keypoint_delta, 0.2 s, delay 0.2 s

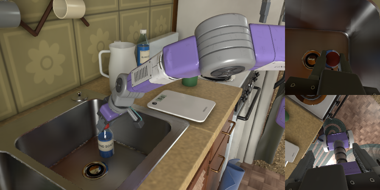R 514 121 926, 0 100 0, 98 0 21, 94. L -130 444 675, -44 82 37, 64 0 76, 31. Camera 1333, 0 44 90, 100 -1 0

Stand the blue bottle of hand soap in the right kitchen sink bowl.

R500500500 L500519500480499477520499524
